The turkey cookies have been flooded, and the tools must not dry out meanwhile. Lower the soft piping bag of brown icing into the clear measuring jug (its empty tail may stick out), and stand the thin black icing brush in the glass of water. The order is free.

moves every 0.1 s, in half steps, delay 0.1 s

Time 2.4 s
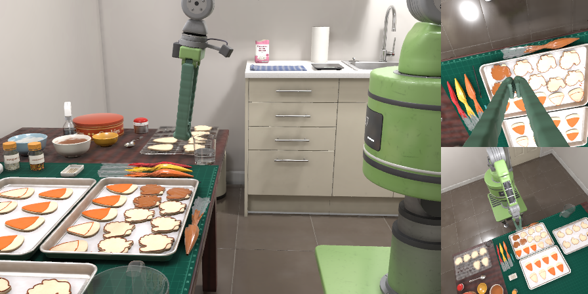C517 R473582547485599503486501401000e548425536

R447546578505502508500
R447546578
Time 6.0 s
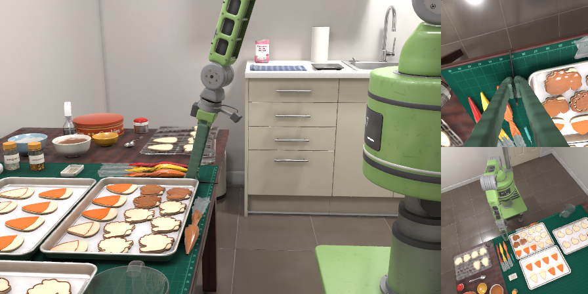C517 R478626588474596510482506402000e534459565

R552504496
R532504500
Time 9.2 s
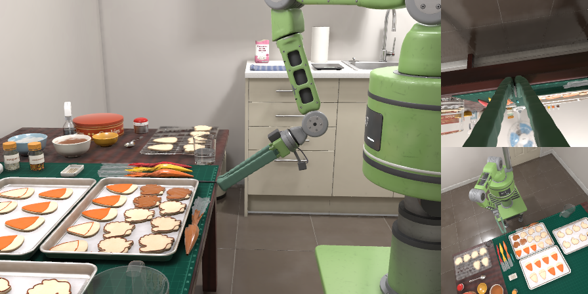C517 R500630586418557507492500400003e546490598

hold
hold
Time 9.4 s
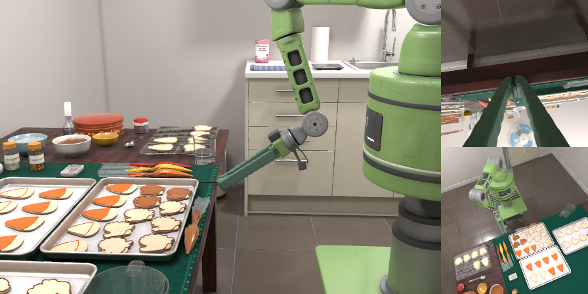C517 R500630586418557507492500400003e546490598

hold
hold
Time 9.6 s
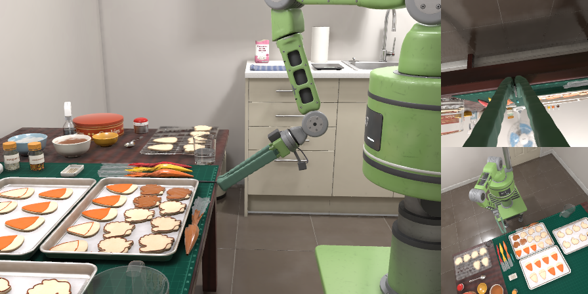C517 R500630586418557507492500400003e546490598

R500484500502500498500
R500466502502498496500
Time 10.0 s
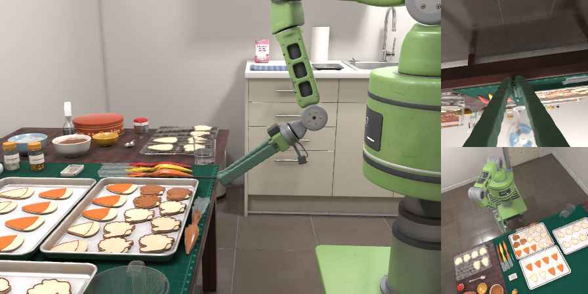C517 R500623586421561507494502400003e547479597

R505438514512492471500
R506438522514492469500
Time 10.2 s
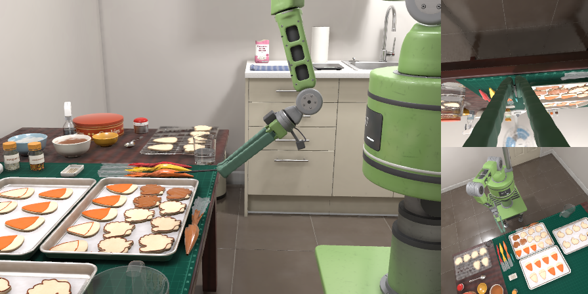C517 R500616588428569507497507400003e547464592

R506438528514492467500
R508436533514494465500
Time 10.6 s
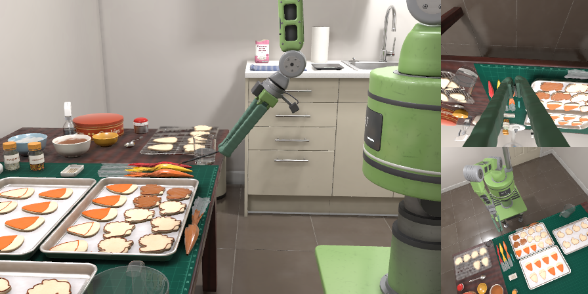C517 R502602595446584511505517402002e555437580

R509424545512502465500
R509426545508504465500
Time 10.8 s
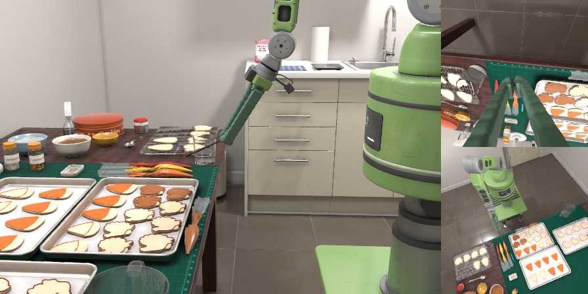C517 R503596598455588514508520402002e557431576

R509446535504504474500
R504466530503506482500
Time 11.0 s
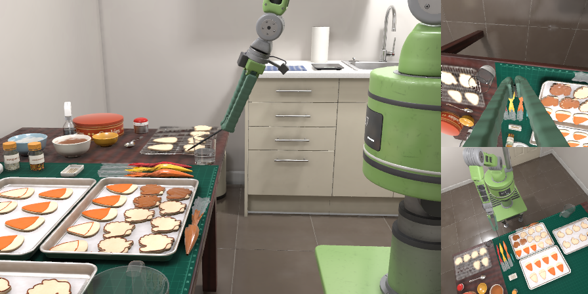C517 R505587603468593517508521403002e563421569

R502476526501506488500
R504476522499504490500
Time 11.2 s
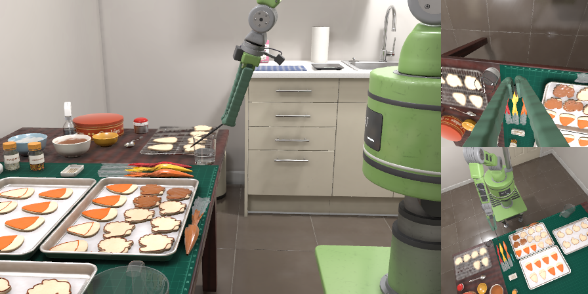C517 R505585606473595518507521402002e564420568

R504476524499504490500
R506476526497506488500
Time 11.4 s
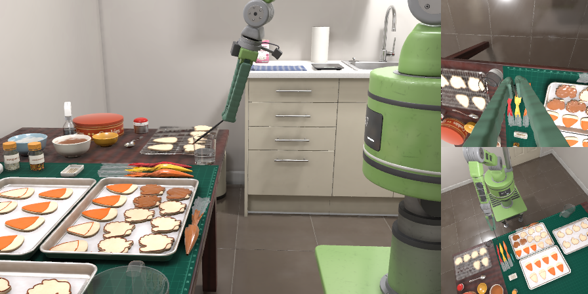C517 R506582608477596518507520402002e565419568

R507468544495510480500
R512458561492514474500
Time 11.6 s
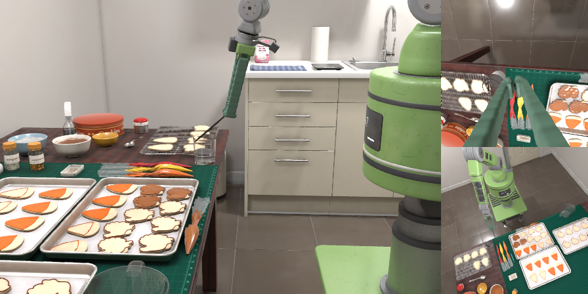C517 R507579613483597517504518402002e566419568

R515460569488518473500
R515468569486520473500
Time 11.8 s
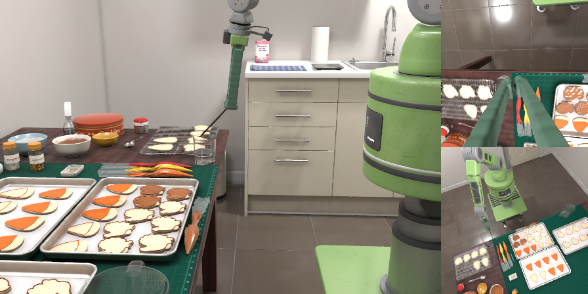C517 R508574620495599513499512401002e566421572

R515476563484518477500
R514482557485516481500
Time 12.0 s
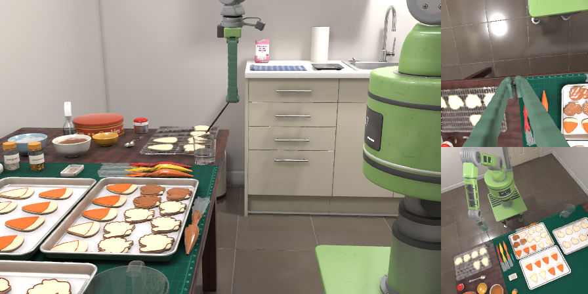C517 R509571626502600508495508400002e565423574

R511488545489512485500
R506494530493508490500
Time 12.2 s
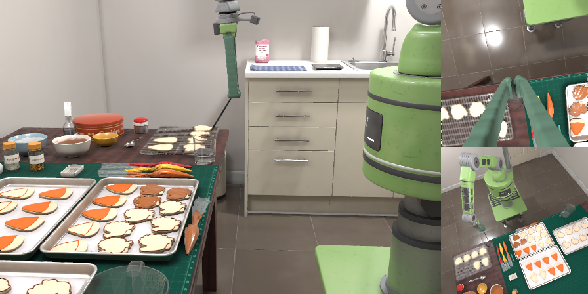C517 R511569633510599500488501401002e562431582

R503498514498504496500
R502500504
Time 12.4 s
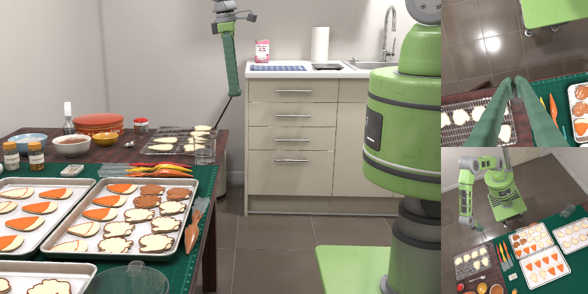C517 R511569634512599499487500401002e562432583

R502500500500500500500
hold
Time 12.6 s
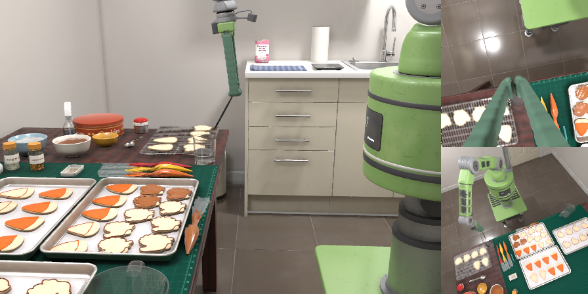C517 R512569635512599499486500401002e562433584

hold
R492514501
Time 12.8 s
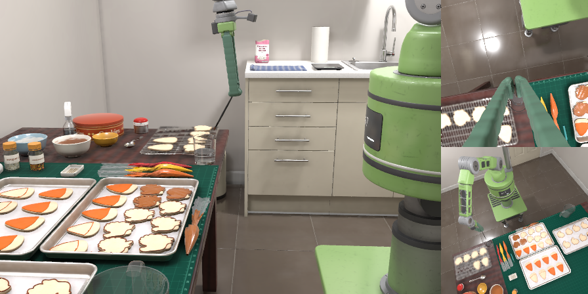C517 R512569635512599498486500401002e562433584

R484530501
R474548502
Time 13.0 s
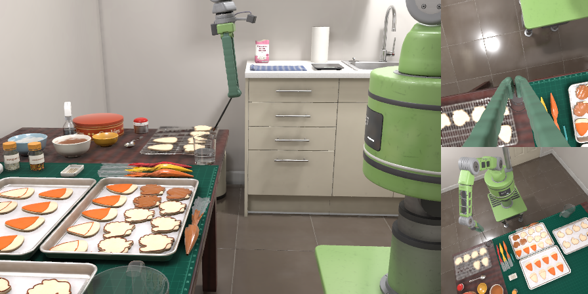C517 R510572635513599498486500401002e560435585

R468560504
R466568504
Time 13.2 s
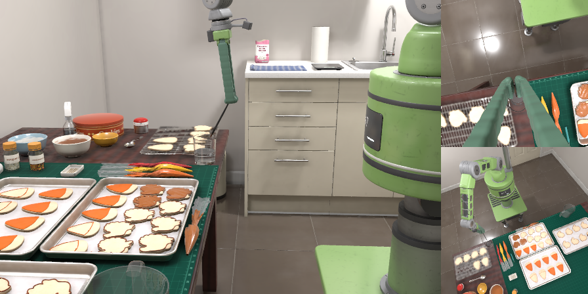C517 R507579635513599498486500401002e556441586

R464566507
R468556504
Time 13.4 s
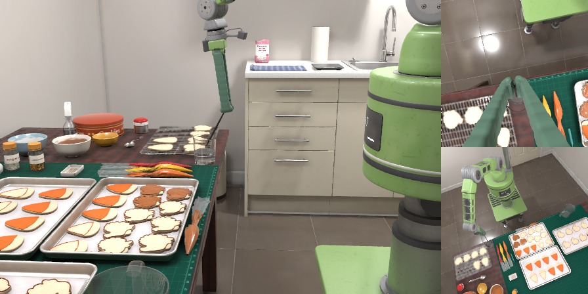C517 R504585636513599498486500401002e554445587

R476544502
R482534501
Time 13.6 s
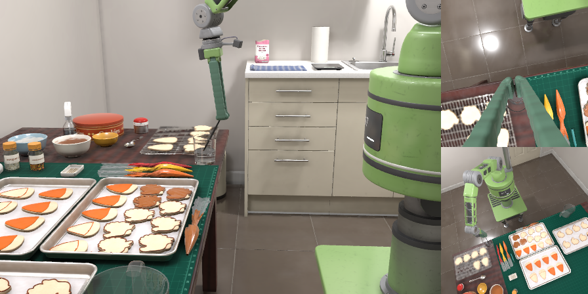C517 R500592636513599498486500401002e550453589

R486524503500500502518
R492514503
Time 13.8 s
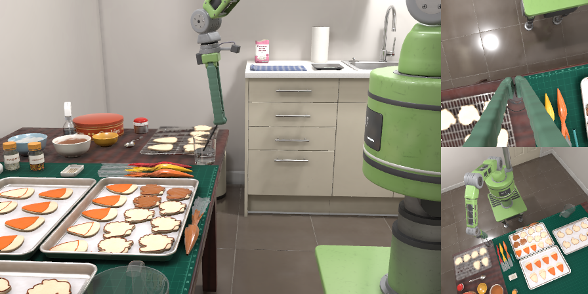C517 R498594636513599498487500401002e549456589

hold
hold
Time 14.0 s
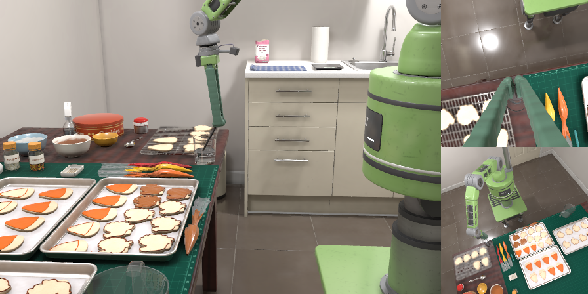C517 R498595636512599498486500401002e549456589

hold
hold
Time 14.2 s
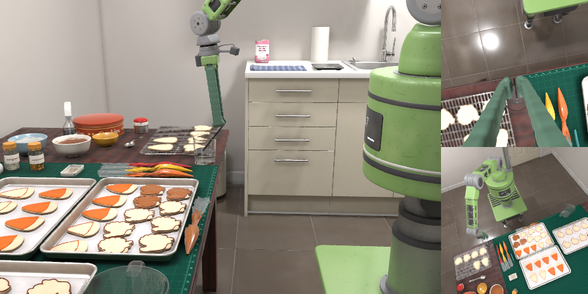C517 R498595636512599498486500401013e549456589

hold
hold
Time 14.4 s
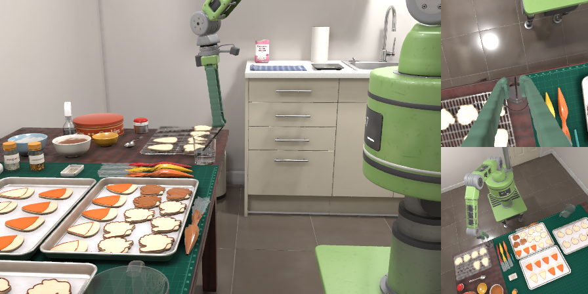C517 R498595636512599498486500401024e549456589

hold
hold
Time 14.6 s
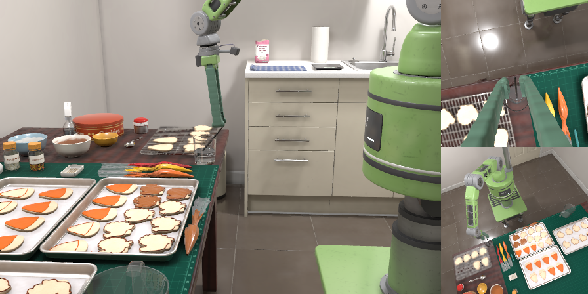C517 R498595636512599498486500401024e549456589

R500482500
R498462500502500504526
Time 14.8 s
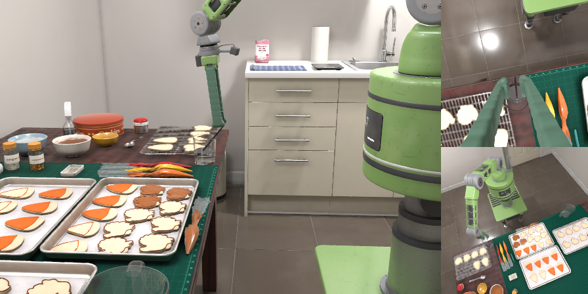C517 R498595636512599498486500401024e549456589

R498438494503502508500
R497424482503504510500
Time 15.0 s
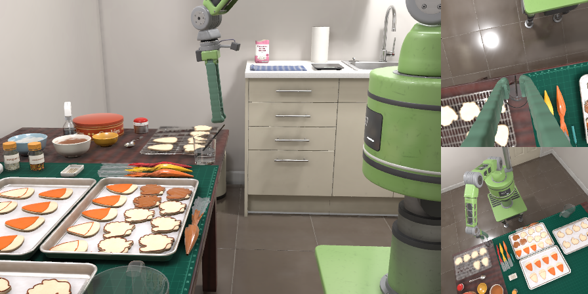C517 R498589636510599499486501401024e550452588

R491434455501502510500
R488454423499500508500
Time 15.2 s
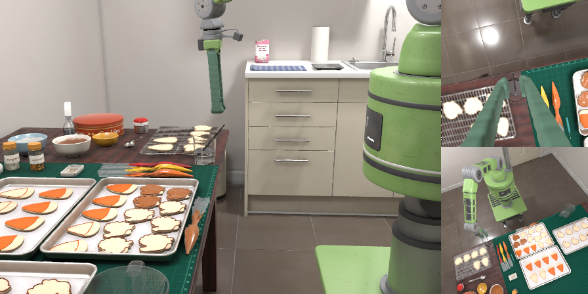C517 R497581633506600500485501401025e554444586

R487480403496500506500
R489502397494498504500
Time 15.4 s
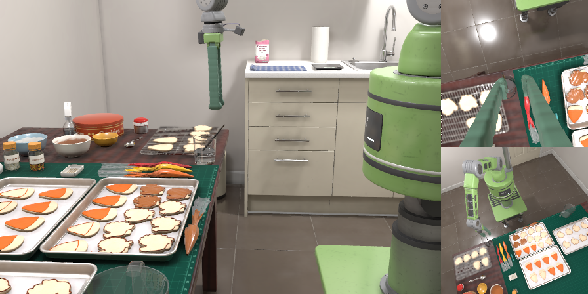C517 R495577621502600500485500401044e556434578

R489516397492496503500
R489524399492496503500
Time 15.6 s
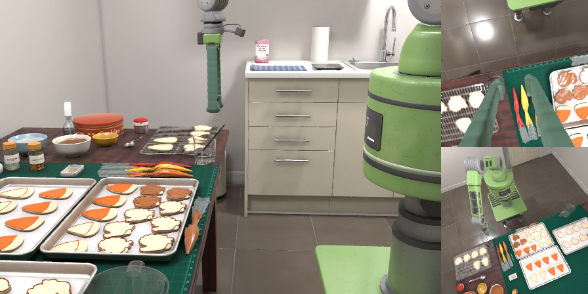C517 R494578609501600498486498401050e555432573

R489530401494498502500
R491538400494498500500
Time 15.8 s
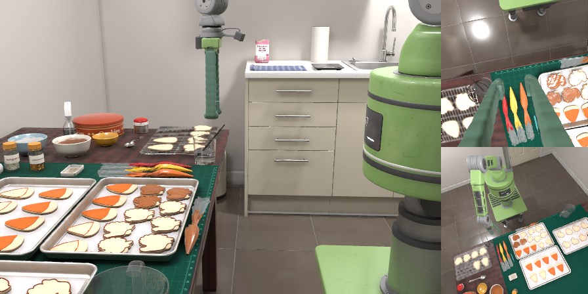C517 R493582598500600496487496401050e553431568

R491546404494496500500
R491552408492496501500
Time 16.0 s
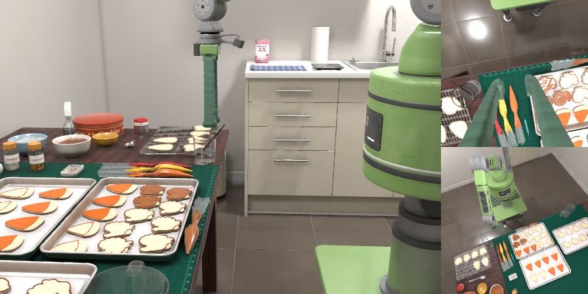C517 R492587587500600495489495401050e550432564

R492554412
R490560415496498502500
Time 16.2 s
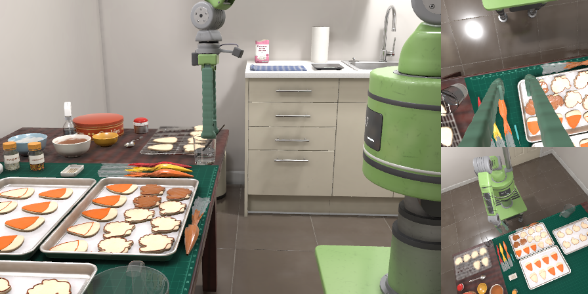C517 R491591580500600493490493401050e548433563

R490564416496498502500
R492564418
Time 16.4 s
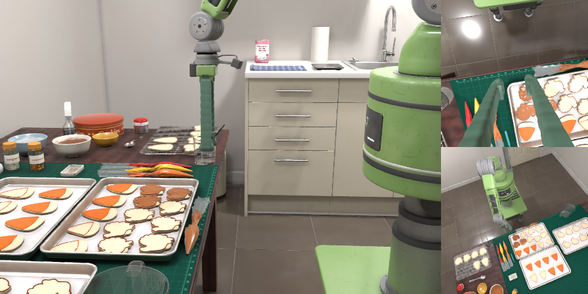C517 R490600568500600492491492401050e542438557

R491560424496498502500
R493554430
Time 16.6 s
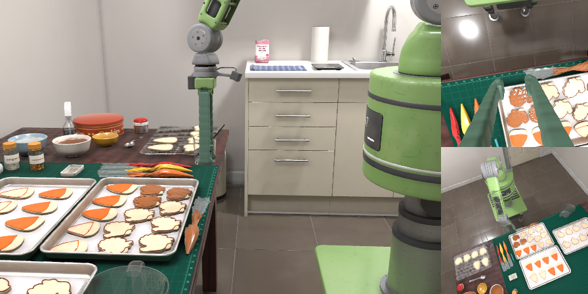C517 R489605561500600491491491401050e540440555

R494542446498498502500
R497528464
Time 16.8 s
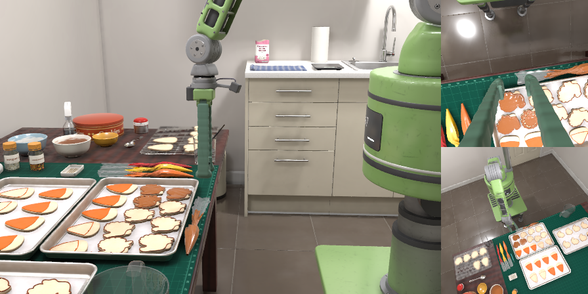C517 R488612553499600491492491401050e536446550

R497512484
R500502496
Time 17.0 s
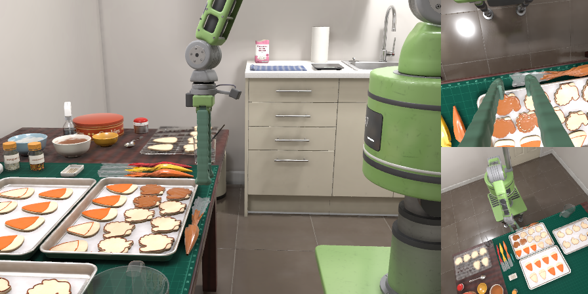C517 R488613551499600491492491401050e535447549

hold
R500500500
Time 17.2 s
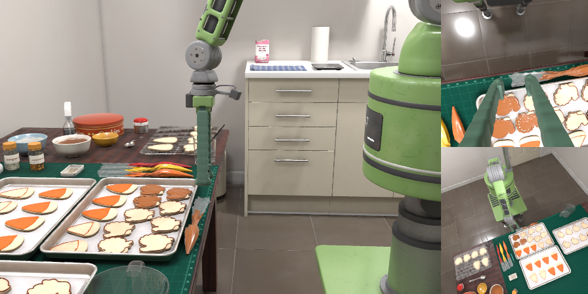C517 R488613551499600490492490401050e535447549

R500502500
R500512498
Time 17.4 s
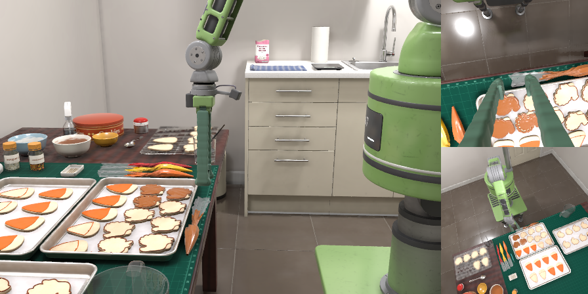C517 R488614551499600490492490401050e535447549

R500524494
R497536490
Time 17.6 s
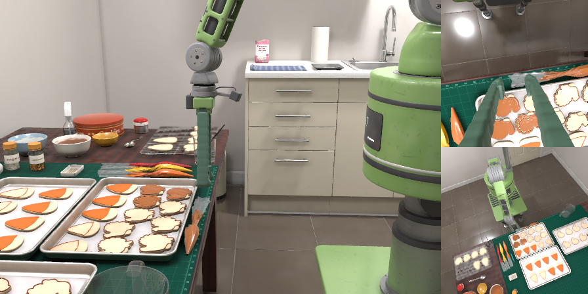C517 R488616550499600490492490401050e534449549

R497542488502500500500
R499540490
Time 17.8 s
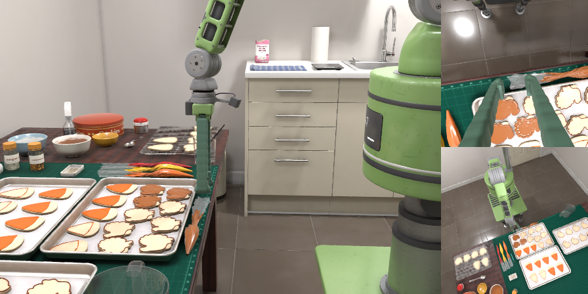C517 R487621549499600491492491401050e532453548

R500532494
R500524498
